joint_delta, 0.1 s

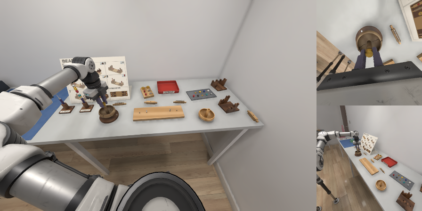R joints -83 110 92 87 69 89 -79, 681 339 110, 0 -1 -100, 97 -26 0, 20. Torso joints 544. Camera 253 4 520, 72 4 -69, 5 -100 0

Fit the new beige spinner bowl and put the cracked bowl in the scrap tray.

R499502499500499499201488
